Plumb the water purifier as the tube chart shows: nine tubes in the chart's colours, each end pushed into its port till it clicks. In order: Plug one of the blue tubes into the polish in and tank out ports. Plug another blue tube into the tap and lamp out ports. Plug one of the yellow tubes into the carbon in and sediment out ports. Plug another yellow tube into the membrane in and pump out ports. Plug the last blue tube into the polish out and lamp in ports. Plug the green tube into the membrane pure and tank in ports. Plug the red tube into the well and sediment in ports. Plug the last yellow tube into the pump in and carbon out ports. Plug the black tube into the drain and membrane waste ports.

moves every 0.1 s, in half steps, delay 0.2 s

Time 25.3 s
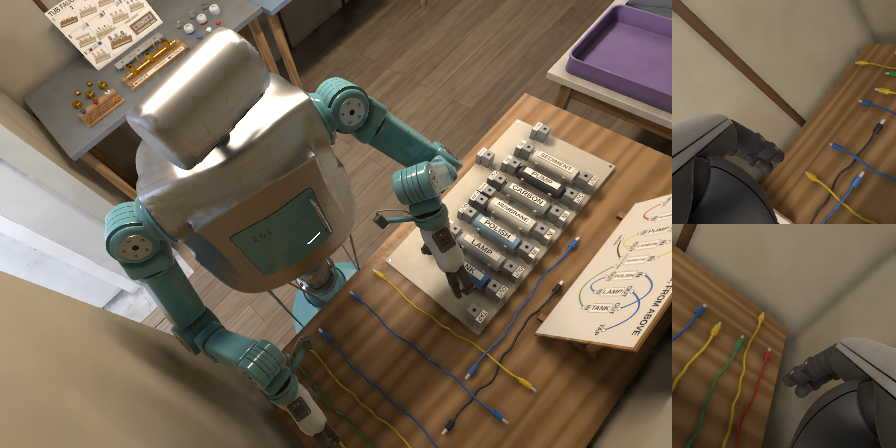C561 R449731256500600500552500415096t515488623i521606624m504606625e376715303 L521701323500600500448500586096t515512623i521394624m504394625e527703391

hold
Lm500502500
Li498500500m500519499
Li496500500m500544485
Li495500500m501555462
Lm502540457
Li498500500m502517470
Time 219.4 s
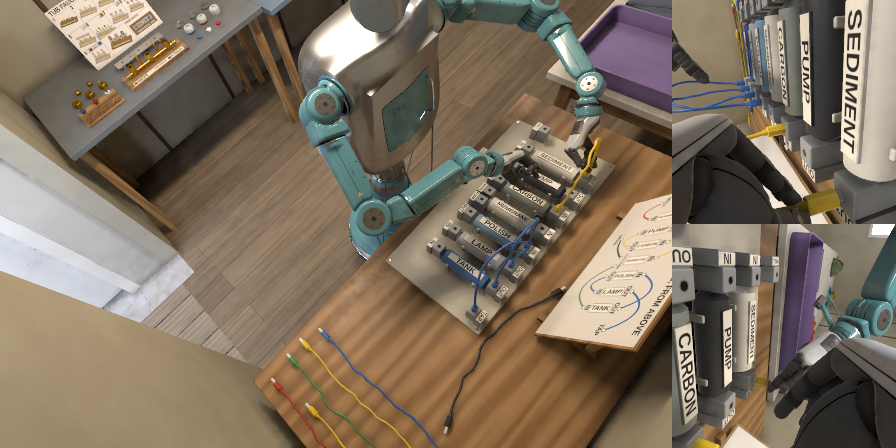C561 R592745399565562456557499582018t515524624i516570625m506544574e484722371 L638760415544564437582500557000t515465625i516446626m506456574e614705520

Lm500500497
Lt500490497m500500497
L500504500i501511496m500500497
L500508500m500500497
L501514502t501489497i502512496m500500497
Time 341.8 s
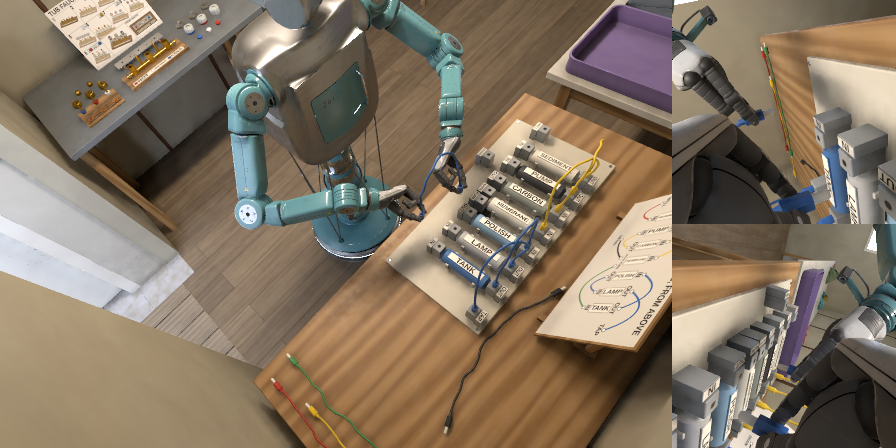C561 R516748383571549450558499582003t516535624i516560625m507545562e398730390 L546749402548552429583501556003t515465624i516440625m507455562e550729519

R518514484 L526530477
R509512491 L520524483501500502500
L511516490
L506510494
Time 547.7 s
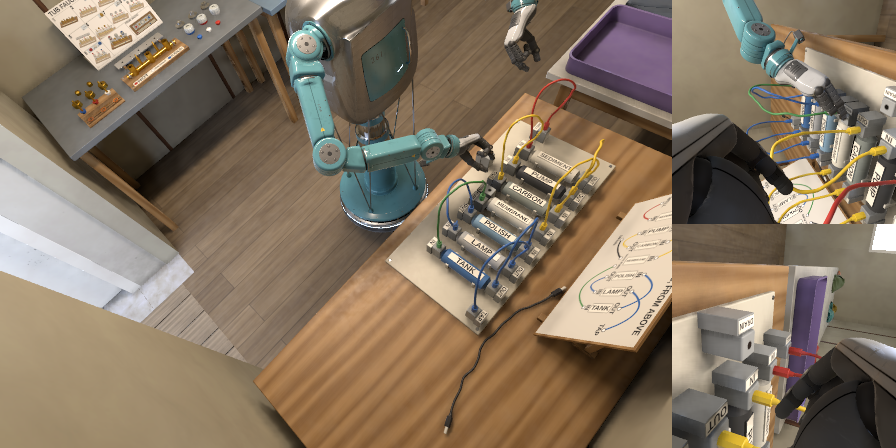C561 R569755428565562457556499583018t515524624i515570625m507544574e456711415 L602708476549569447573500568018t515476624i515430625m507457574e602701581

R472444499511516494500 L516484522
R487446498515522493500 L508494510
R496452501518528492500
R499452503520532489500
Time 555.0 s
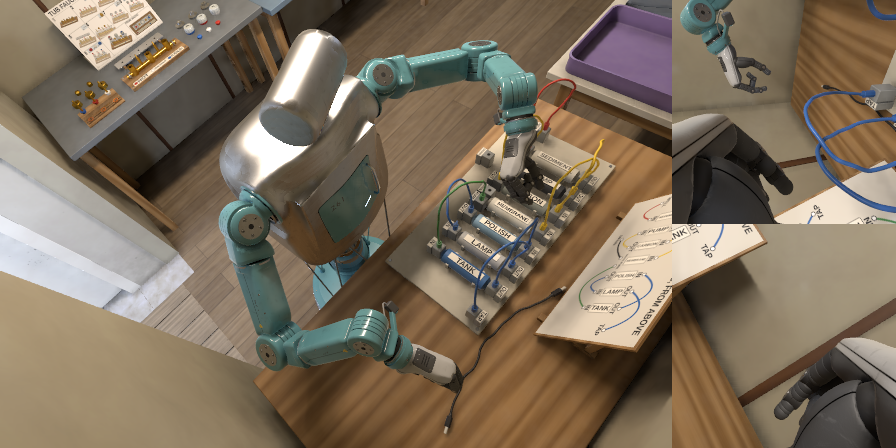C561 R516726271519595474589472464018t515524624i515569626m507544574e425727294 L576702365554570454565500576018t515476624i515430625m507457574e563696468

R497570453513500513500
R498578469514500510500
R499586484514500510500
R500590494515500512500
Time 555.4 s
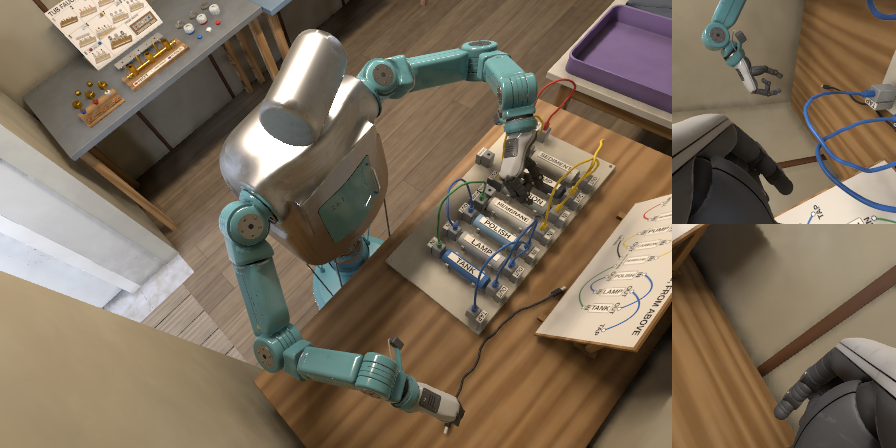C561 R515740258511598485591484462018t515524624i515569626m507544574e424725292 L576702365554570454565500576018t515476624i515430625m507457574e563696468

R502584499512500511500
R502572499509502509500
R500552500506502506500
R500530500505500503500
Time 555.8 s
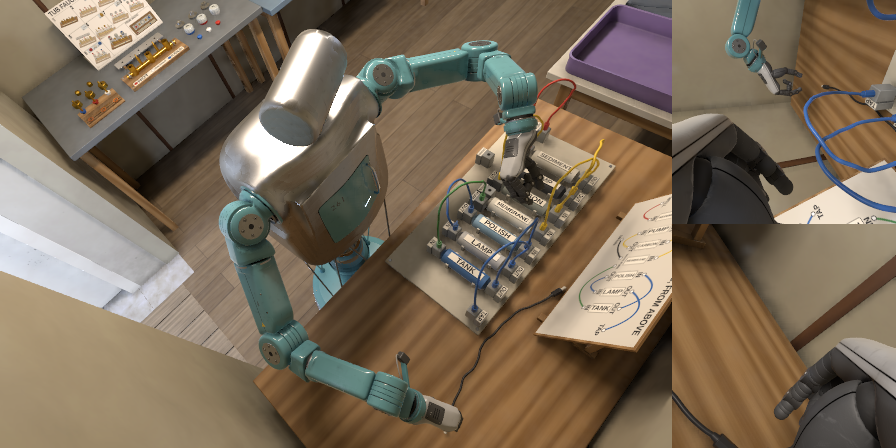C561 R514758256503600496592496461018t515524624i515569626m507544574e426728294 L576702365554570454565500576018t515476624i515430625m507457574e563696468

R500514500
hold
hold
hold
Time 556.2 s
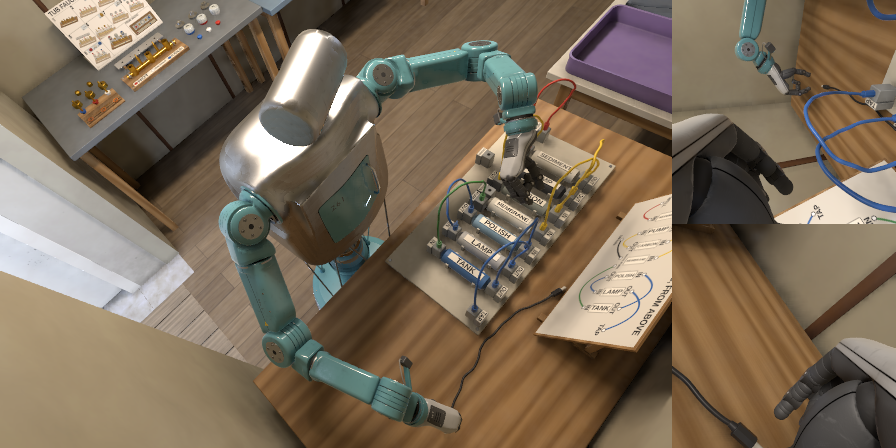C561 R514766256500600500592500460018t515524624i515569626m507544574e428728296 L576702365554570454565500576018t515476624i515430625m507457574e563696468

R500500500
R502504499
R506512498
R511524494500502500500
R514538491501506502500
R516546491
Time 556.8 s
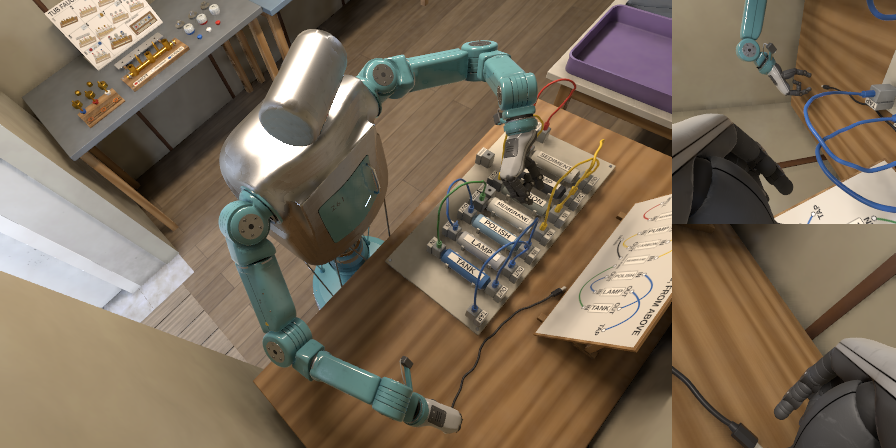C561 R515767256500600500592500460018t515524624i515569626m507544574e429729296 L576702365554570454565500576018t515476624i515430625m507457574e563696468

R516550492500504500500
R511548494
R506540498
R502530499
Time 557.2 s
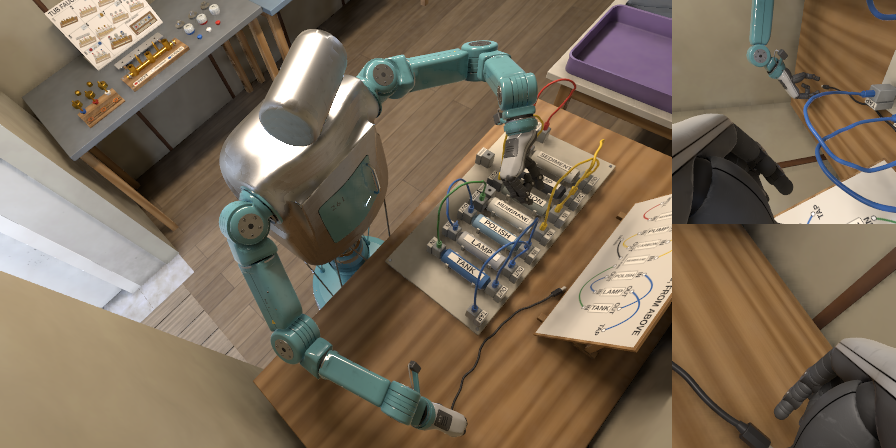C561 R518777254499600501590501457018t515524624i515569626m507544574e434729298 L576702365554570454565500576018t515476624i515430625m507457574e563696468

R502520499
R500512500
R500504500500502500500
hold
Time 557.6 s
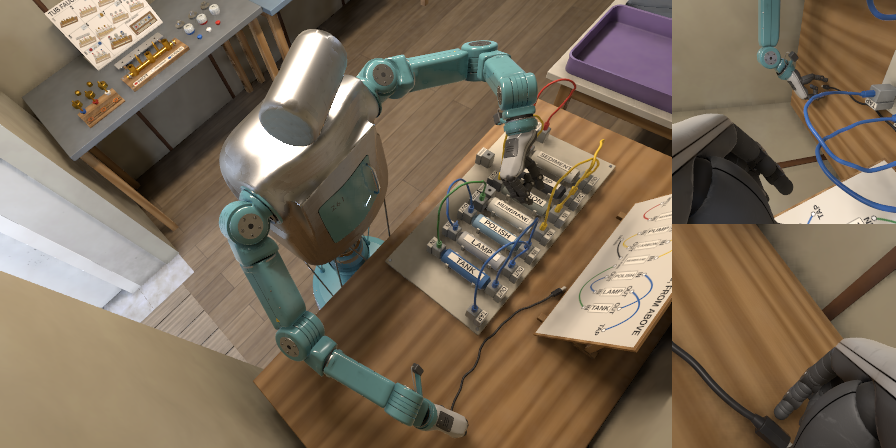C561 R519784253500600500590501457018t515524624i515569626m507544574e436730299 L576702365554570454565500576018t515476624i515430625m507457574e563696468

hold
R499504503500498500500t500503500i500497500
R500504506t500505500i500494500
Rt500505500
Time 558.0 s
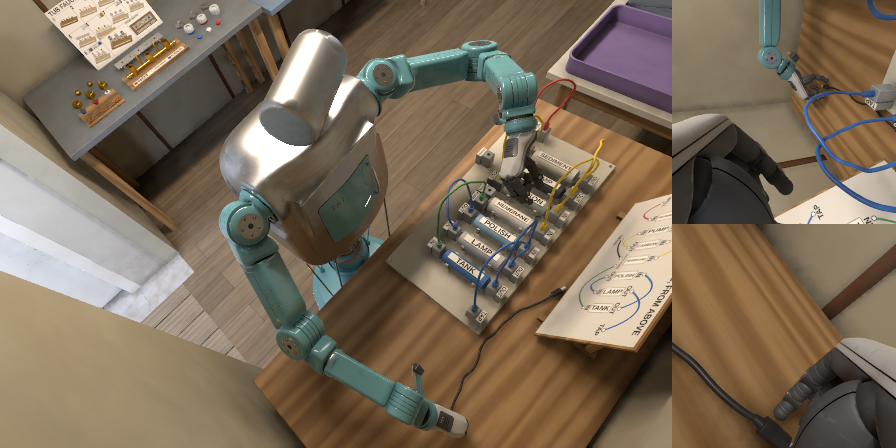C561 R519784253500600500590500456017t515524624i515569626m507544574e436730300 L576702365554570454565500576018t515476624i515430625m507457574e563696468

Rt500505500i501493500
R499504503t500504500i501493500
Rt500504500i501493500
Rt500504500i501492499
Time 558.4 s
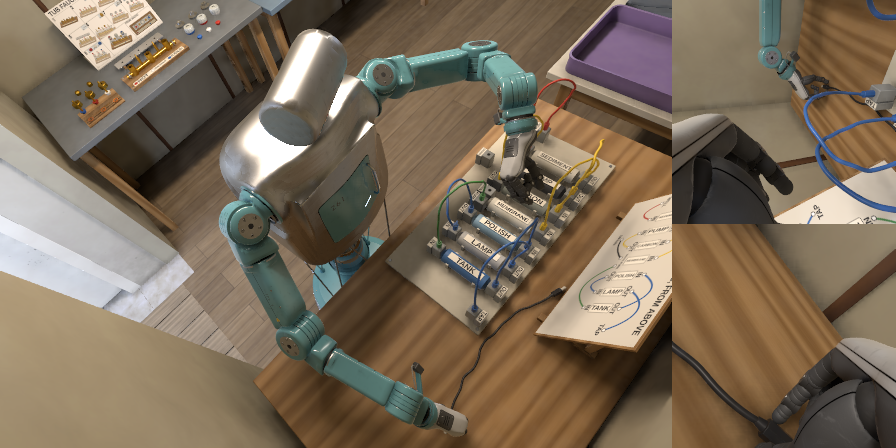C561 R519784254500600500590500457010t515529624i515564626m507544574e436730300 L576702365554570454565500576018t515476624i515430625m507457574e563696468

Rt499502500i500495499
Rt500506498i501491497
R498504501t501513496i502486495m500500497
R498498501t502518494i503482493
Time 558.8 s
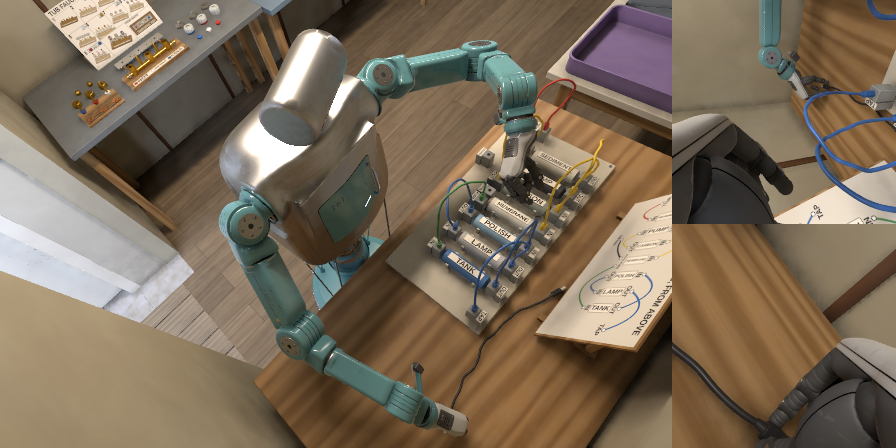C561 R520783254500600500590500457005t515532625i516559626m507544574e436730300 L576702365554570454565500576018t515476624i515430625m507457574e563696468

R498488501m500500497
R498472501t502518494i503482493m500500497
R498456501502500499500m500500497
R498440501506502500500m500500497
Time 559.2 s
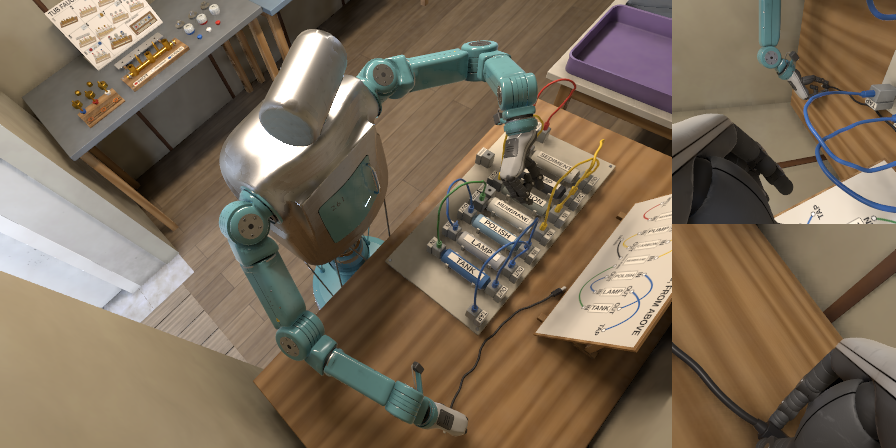C561 R519783254500600500590500457003t515533624i516558626m507544571e435730300 L576702365554570454565500576018t515476624i515430625m507457574e563696468

R498426501512506498500
R496416499520510496500m500500497
R496410499527512493500
R496406499530512494500
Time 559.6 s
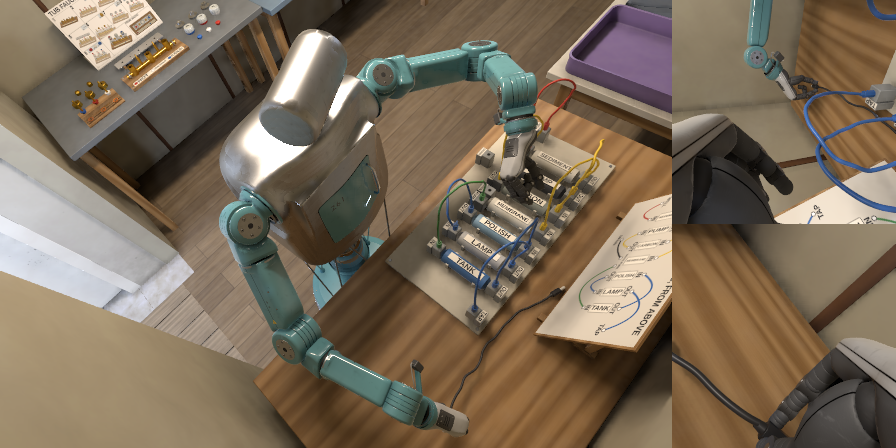C561 R519770255501600505589501455003t515533624i516558626m507544567e434728297 L576702365554570454565500576018t515476624i515430625m507457574e563696468

R494406502532512494500m500500497
R495406504532514494500
R495408504532514494500
R496408506532514494500
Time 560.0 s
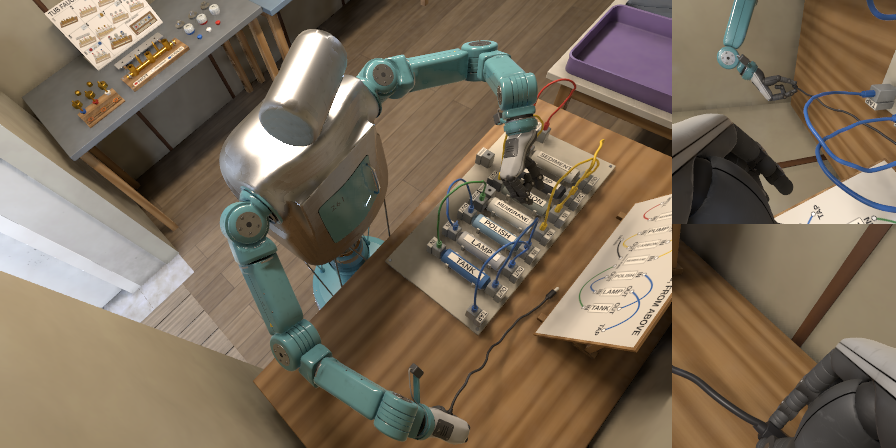C561 R518750256507597525585507448003t515533624i516558626m507544565e435722292 L576702365554570454565500576018t515476624i515430625m507457574e563696468

R496408508532514494500
R495408510532514494500
R495410510532514494500
R497410509532514494500
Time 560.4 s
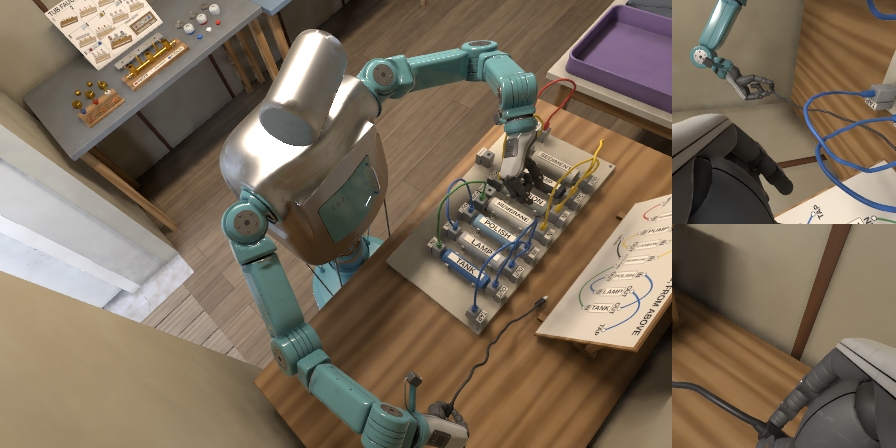C561 R517730258515588545580516442003t515533624i516558626m507544563e438715289 L576702365554570454565500576018t515476624i515430625m507457574e563696468

R496410512532514494500
R494412515532514494500
R494414519531514492500e499470485
R489422529531514492500e477478482
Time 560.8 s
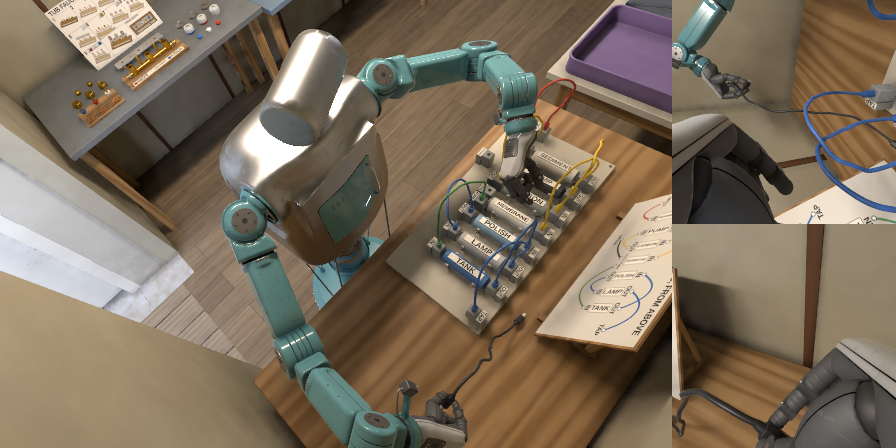C561 R517710261525574562574526439003t515533624i516558626m507544563e442708286 L576702365554570454565500576018t515476624i515430625m507457574e563696468

R482432540532514494500e458488482
R477442556532514494500e456504487
R475448565531512492500e458516495
R477456563529512492500e461518498
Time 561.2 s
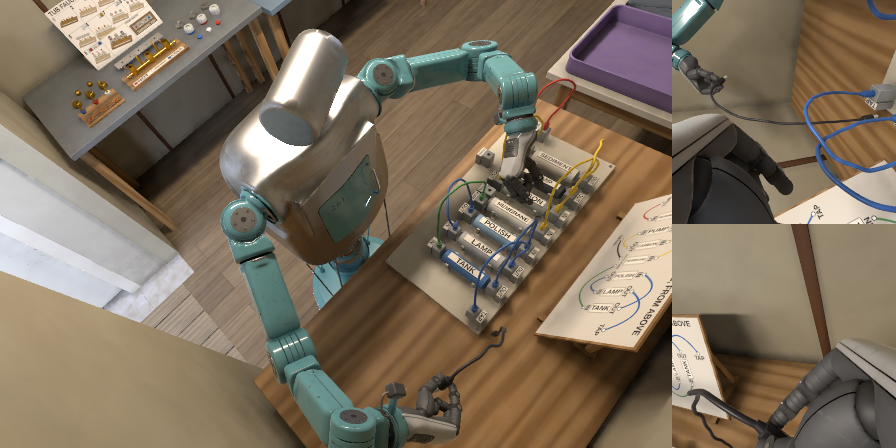C561 R515692267536557574569537438003t515533624i516558626m507544563e438703283 L576702365554570454565500576018t515476624i515430625m507457574e563696468

R478464554525510494500e471518501
R484476539518506496500
R491484524512504498500
R496492512
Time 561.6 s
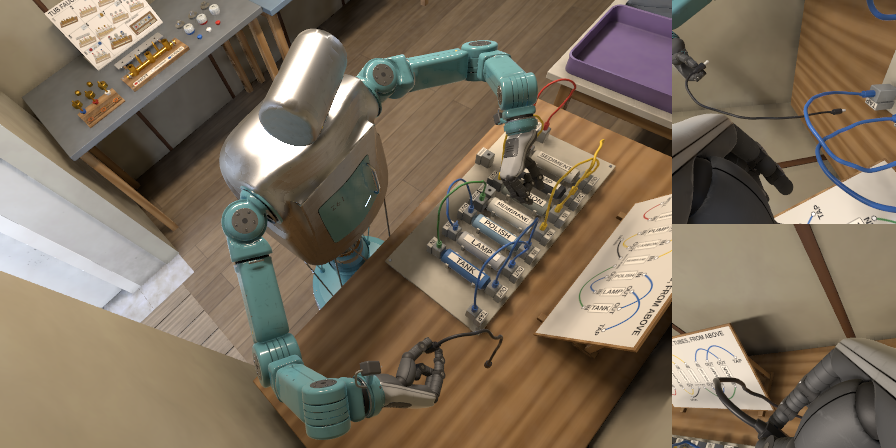C561 R510682281546539580566546440003t516533624i516558626m507544563e430707282 L576702365554570454565500576018t515476624i515430625m507457574e563696468

hold
hold
hold
hold
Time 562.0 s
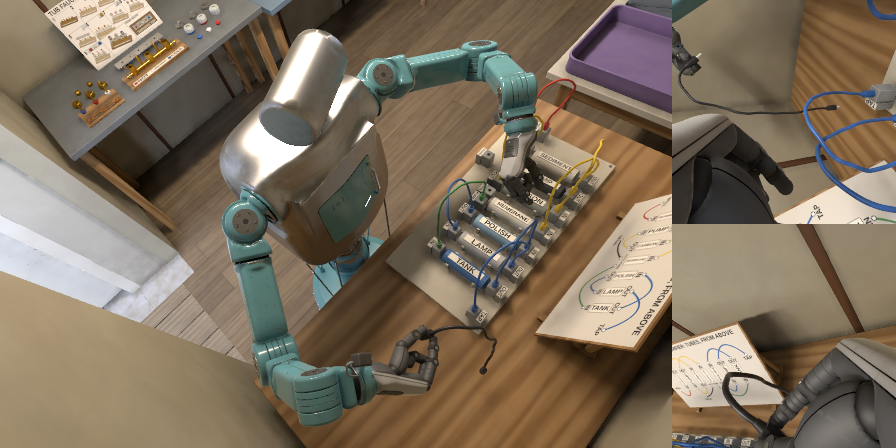C561 R508679284548534581565549441003t516533624i516558626m507544563e429708282 L576702365554570454565500576018t515476624i515430625m507457574e563696468

hold
R503500501
hold
hold
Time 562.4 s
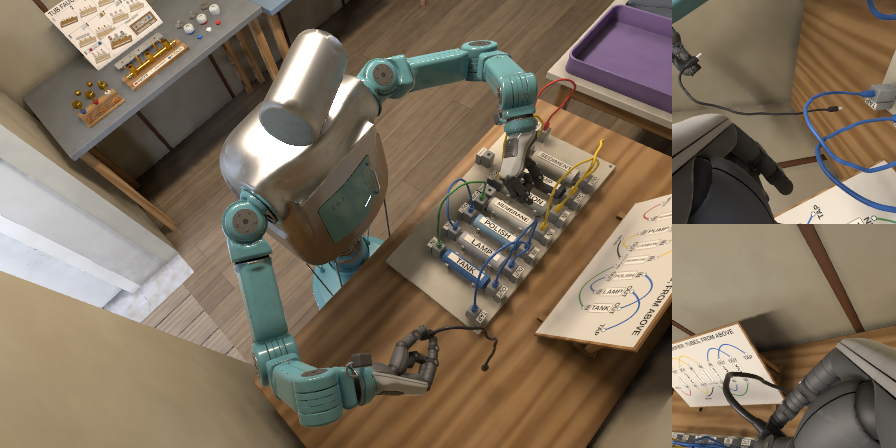C561 R508679284547534581565549442003t516533624i516558626m507544563e429708282 L576702365554570454565500576018t515476624i515430625m507457574e563696468

hold
hold
hold
hold
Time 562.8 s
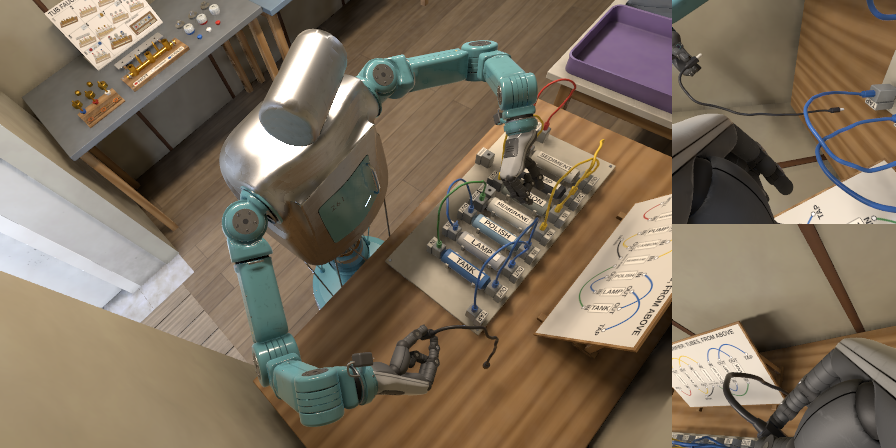C561 R509679284547534581565549442003t516533624i516558626m507544563e429708282 L576702365554570454565500576018t515476624i515430625m507457574e563696468

hold
hold
hold
hold
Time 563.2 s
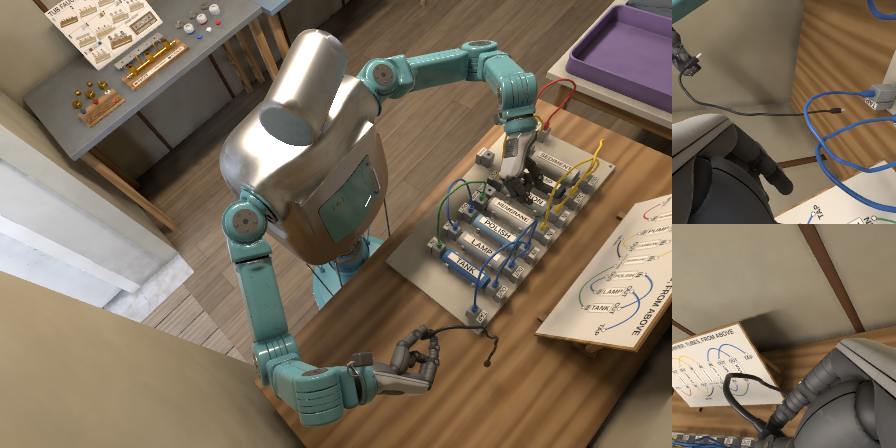C561 R509679284547534581565549442003t516533624i516558626m507544563e429708282 L576702365554570454565500576018t515476624i515430625m507457574e563696468

hold
hold
hold
hold
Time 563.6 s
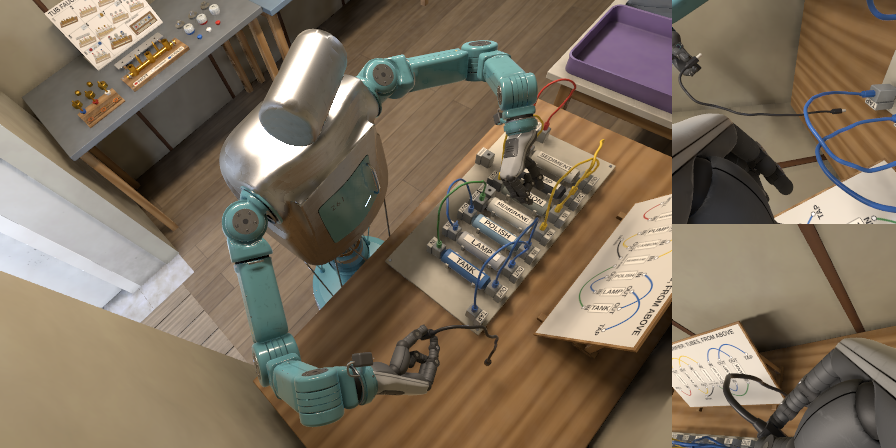C561 R509679284547534581565549442003t516533624i516558626m507544563e429708282 L576702365554570454565500576018t515476624i515430625m507457574e563696468

hold
hold
hold
Rt499518494m500501500
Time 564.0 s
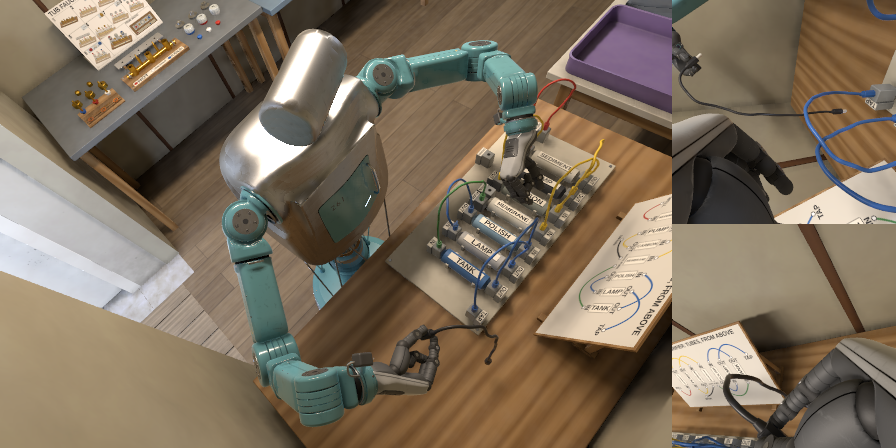C561 R509679284547534581565549442003t516533624i516558626m507544563e429708282 L576702365554570454565500576018t515476624i515430625m507457574e563696468

hold
hold
hold
hold
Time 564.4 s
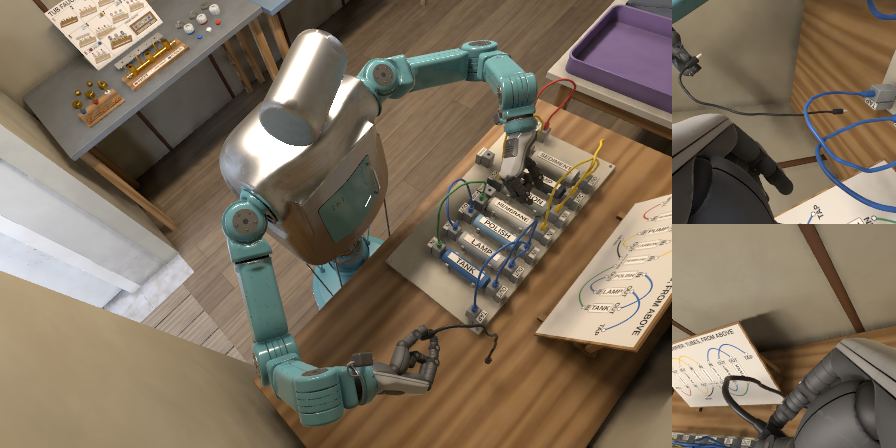C561 R509679284547534581565549442004t516533624i516558626m507545563e429708282 L576702365554570454565500576018t515476624i515430625m507457574e563696468

hold
hold
hold
hold
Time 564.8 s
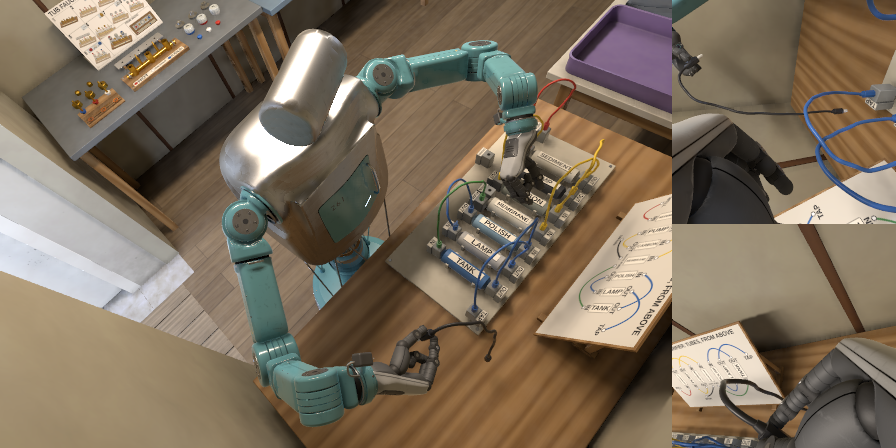C561 R509679284547534581565549442004t515533624i516558626m507545563e429708282 L576702365554570454565500576018t515476624i515430625m507457574e563696468

hold
Rt502518494
hold
hold
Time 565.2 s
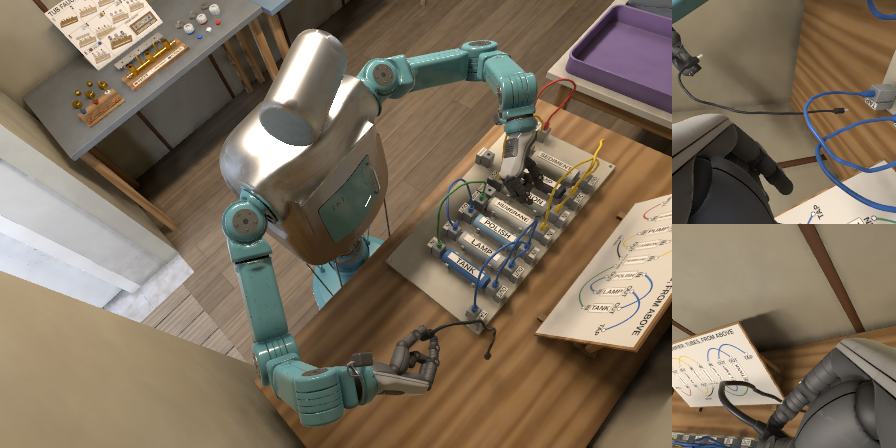C561 R509679284547534581565549442004t515533624i516558626m507545563e429708282 L576702365554570454565500576018t515476624i515430625m507457574e563696468

hold
hold
hold
hold
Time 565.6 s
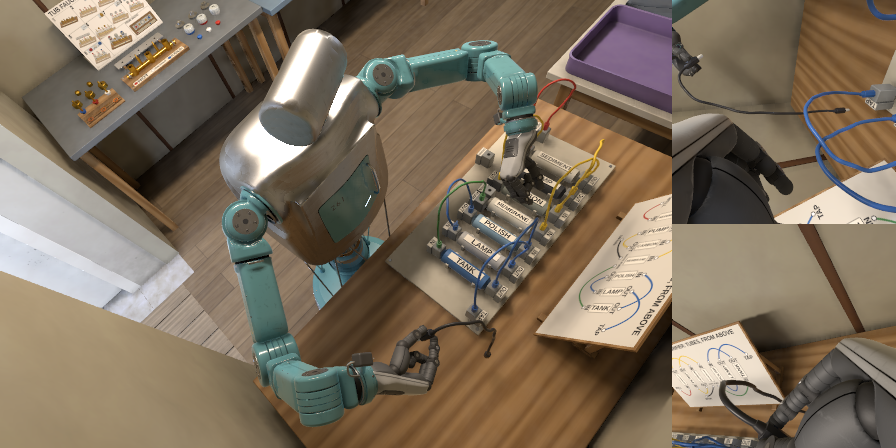C561 R509679284547534581565549442004t515533624i516558626m507545563e429708282 L576702365554570454565500576018t515476624i515430625m507457574e563696468

hold
hold
hold
hold
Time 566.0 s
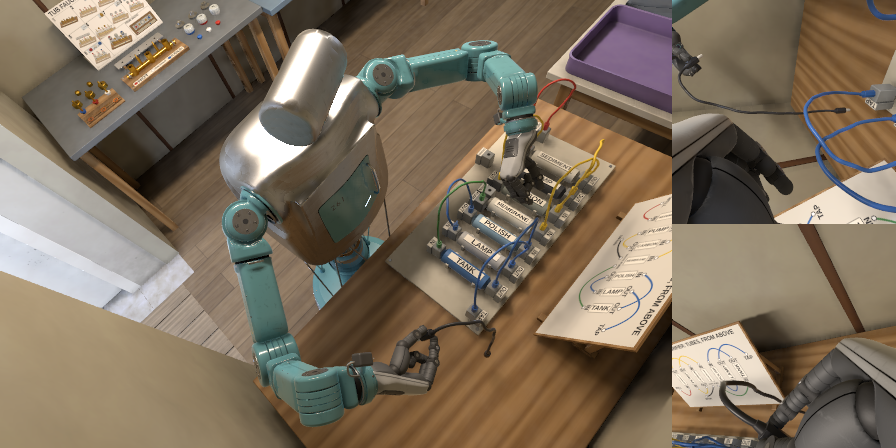C561 R509679284547534581565549442004t515533624i516558626m507545563e429708282 L576702365554570454565500576018t515476624i515430625m507457574e563696468

hold
hold
hold
hold
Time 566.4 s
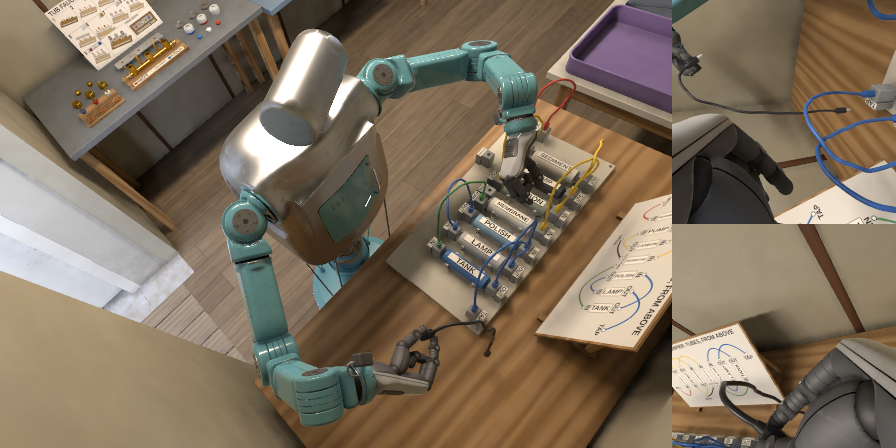C561 R509679284547534581565549442004t515533624i516558626m507545563e429708282 L576702365554570454565500576018t515476624i515430625m507457574e563696468

hold
hold
hold
Rt502518494i503483494
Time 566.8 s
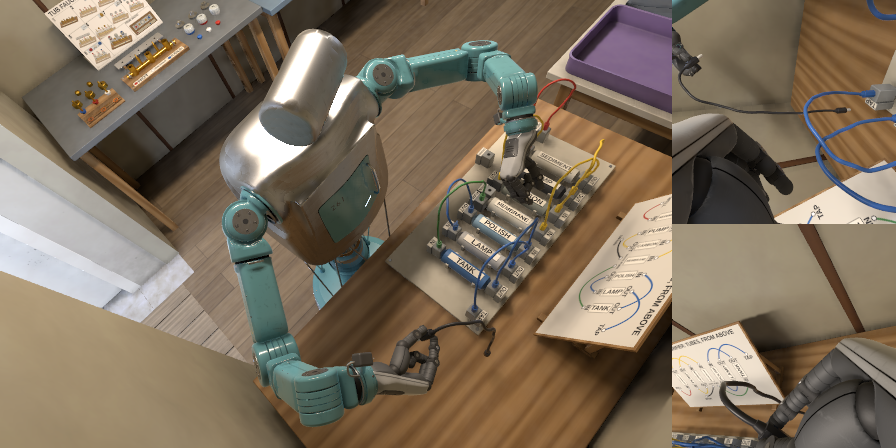C561 R509679284547534581565549442004t515533624i516558626m507545563e429708282 L576702365554570454565500576018t515476624i515430625m507457574e563696468

hold
hold
hold
hold
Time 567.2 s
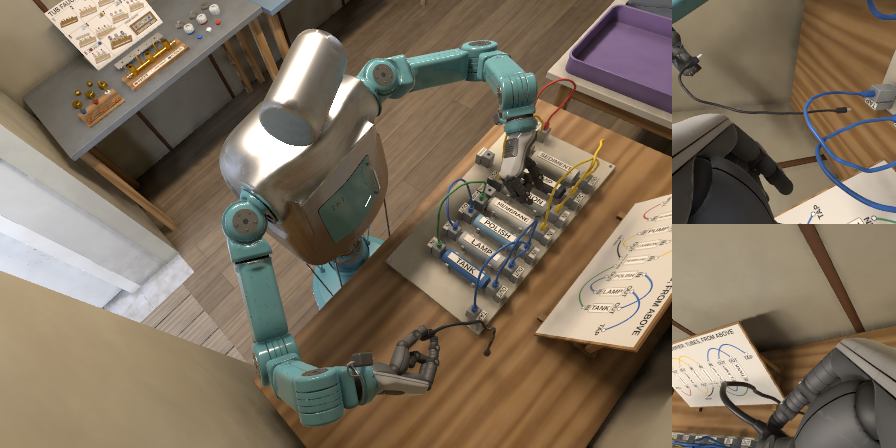C561 R509679284547534581565549442003t515533624i516558626m507545563e429708282 L576702365554570454565500576018t515476624i515430625m507457574e563696468

hold
hold
hold
hold
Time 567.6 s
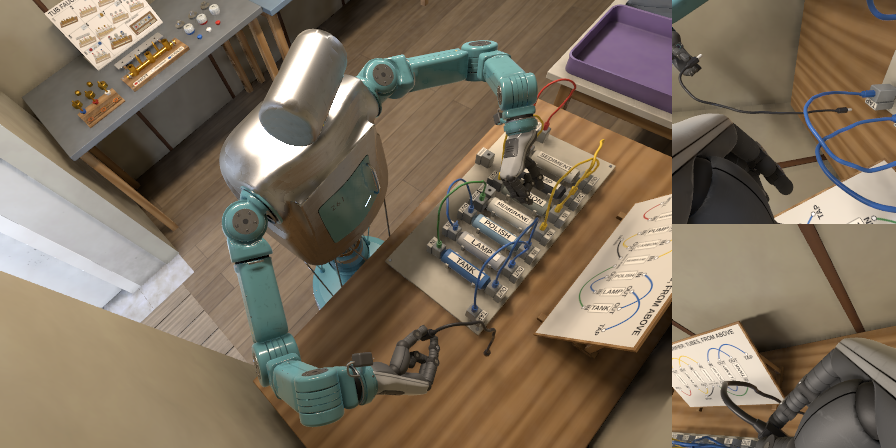C561 R509679284547534581565549442003t516533624i516558626m507545563e429708282 L576702365554570454565500576018t515476624i515430625m507457574e563696468

hold
hold
hold
hold
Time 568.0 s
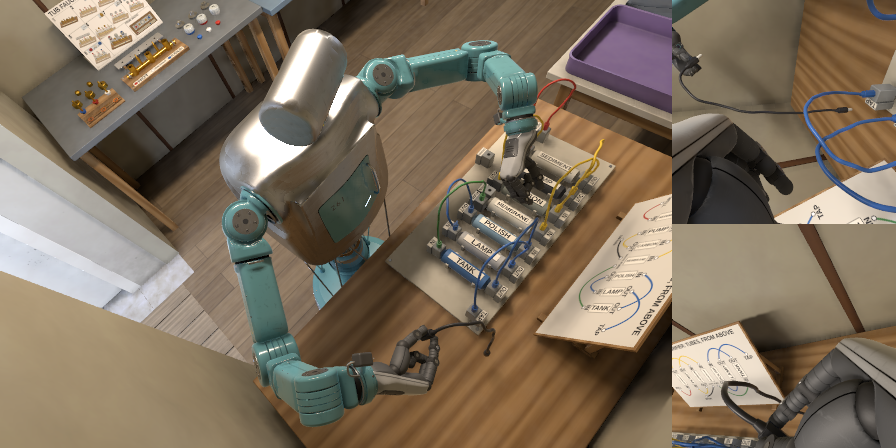C561 R509679284547534581565549442003t516533624i516558626m507545563e429708282 L576702365554570454565500576018t515476624i515430625m507457574e563696468

hold
hold
hold
hold
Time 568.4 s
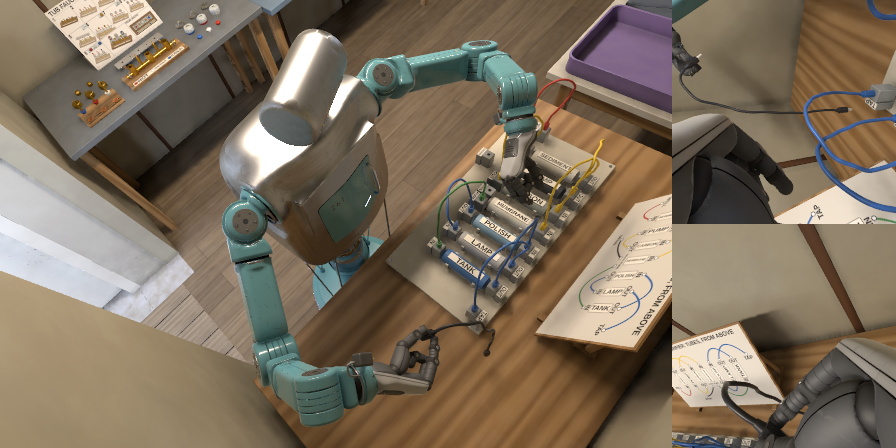C561 R509679284547534581565549442003t516533624i516558626m507545563e429708282 L576702365554570454565500576018t515476624i515430625m507457574e563696468

hold
hold
hold
hold
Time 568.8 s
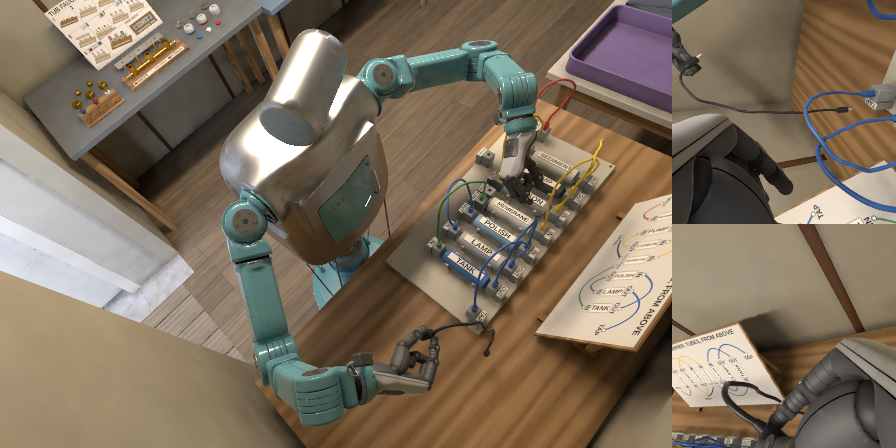C561 R509679284547534581565549442003t516533624i516558626m507545563e429708282 L576702365554570454565500576018t515476624i515430625m507457574e563696468

hold
hold
hold
hold
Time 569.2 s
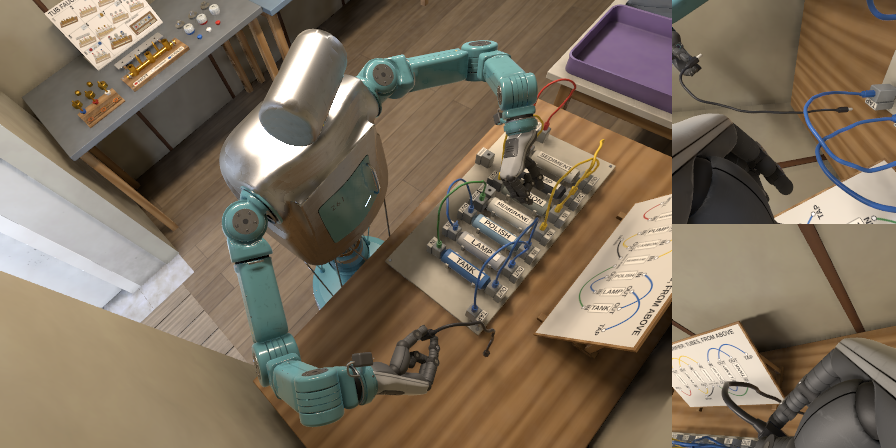C561 R509679284547534581565549442003t516533624i516558626m507545563e429708282 L576702365554570454565500576018t515476624i515430625m507457574e563696468

hold
hold
B499500499
B493501495
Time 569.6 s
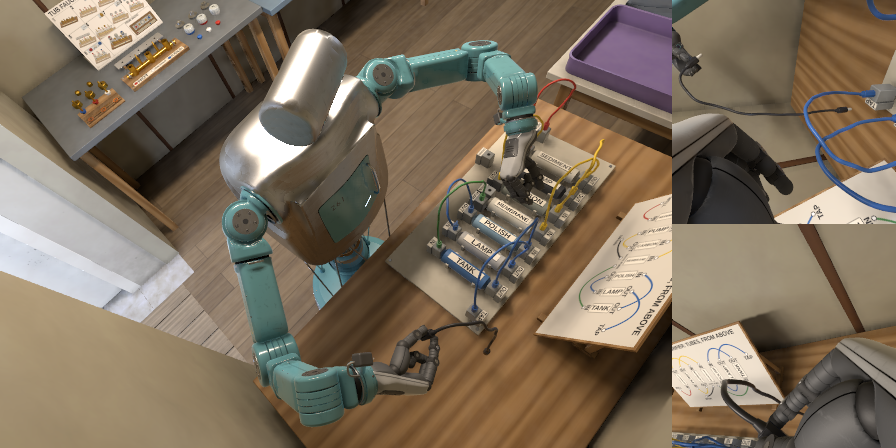C561 R509679284547534581565549442003t516533624i516558626m507545563e429708282 L576702365554570454565500576018t515476624i515430625m507457574e563696468

B482501486
B469502475
R493496504499500498500 B457503466
B448504460
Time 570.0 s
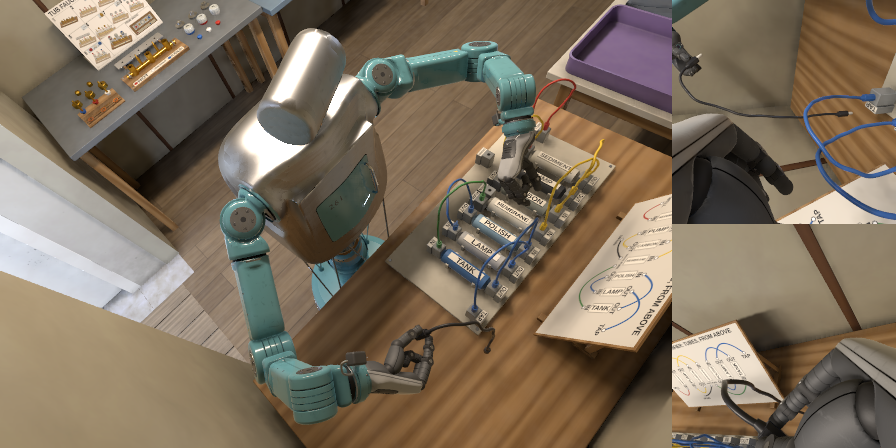C561 R507680285548534581564549441003t516533624i516558626m507545563e424708285 L575702365554571454565500576018t515476624i515430625m507457574e562696468

B443505456
B440505453
B440505452
B443505455
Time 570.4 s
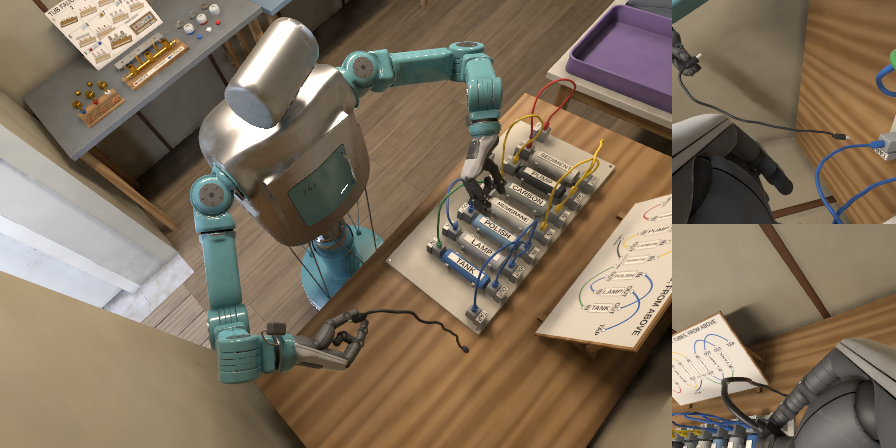C561 R474679295558534574557548433003t516533624i516558626m507545563e395708305 L552702366547571447575500567018t515476624i515430625m507457574e554696470

B449504460
B458504466
B468503474
B480501483
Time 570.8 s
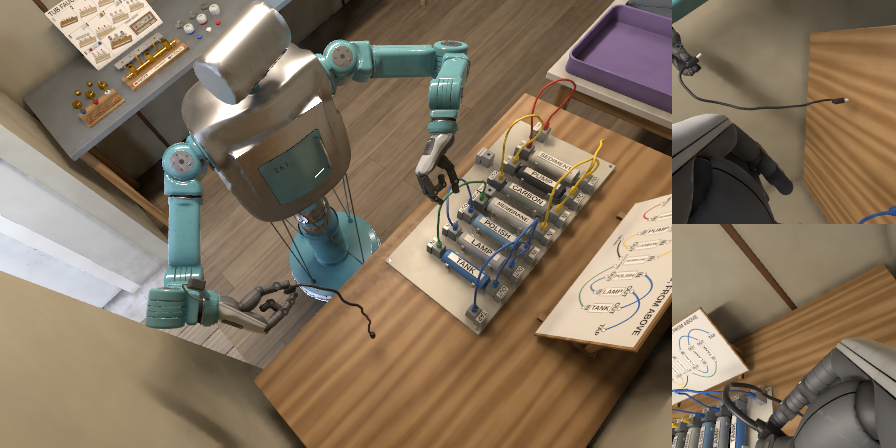C561 R440679312568534565547548426003t516533624i516558626m507545563e364708332 L527702371540570441583500556018t515476624i515430625m507457574e544696473

hold
hold
hold
hold
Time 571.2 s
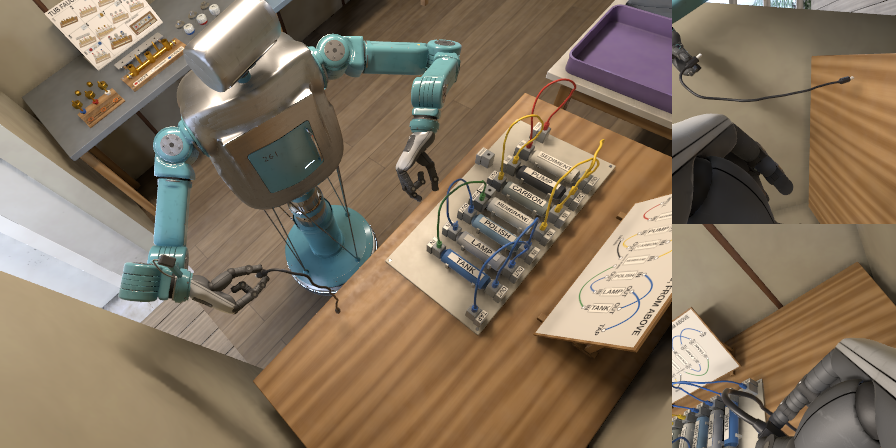C561 R428679320572534561542548423003t516533624i516558626m507545563e353708343 L518701373536570439586500551018t515476624i515430625m507457574e541696474

hold
hold
hold
hold
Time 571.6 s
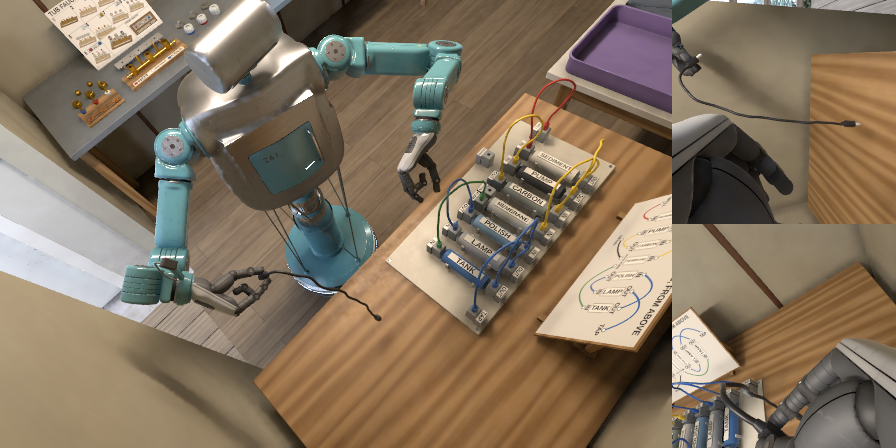C561 R429679319572534561542548423003t516533624i516558626m507545563e353708343 L519702373536570439586500551018t515476624i515430625m507457574e541696474

hold
hold
hold
hold
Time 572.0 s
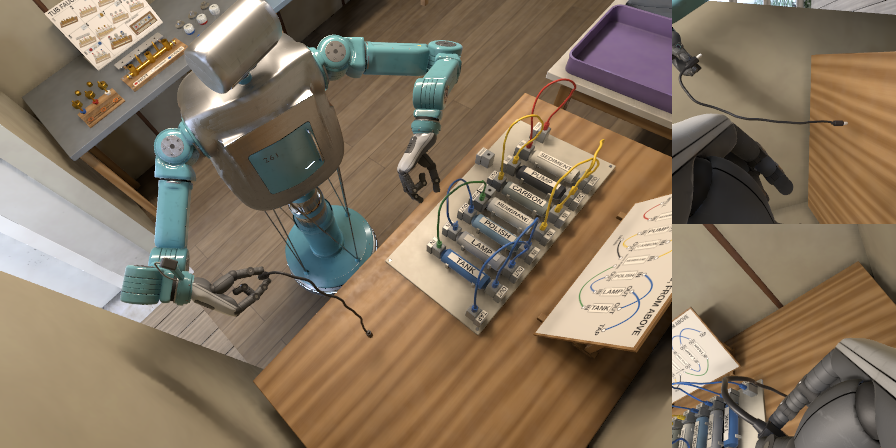C561 R429679319572534561542548423003t516533624i516558626m507545563e353708343 L519702373536570439586500551018t515476624i515430625m507457574e541696474

R504502507 L496506495
R509506516 L491512491501500502500
R518510528 L481522481499500504500
R525514538 L472532473499498504500
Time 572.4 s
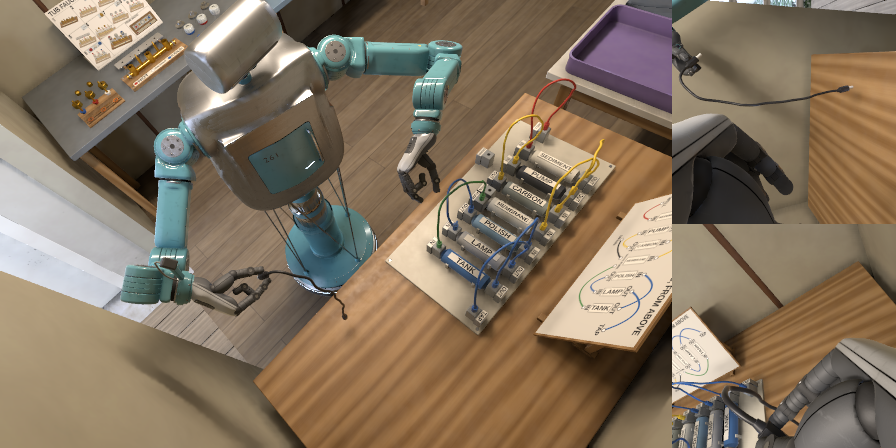C561 R429679319572534561542548423003t516533624i516558626m507545563e353708343 L518702372536570439586500551018t515476624i515430625m507457574e541696474

R532518546 L466540467499498504500
R534522550 L462544462500498506500
R527524544501498497500 L461546460500498506500
R519528532 L460548463500498506500
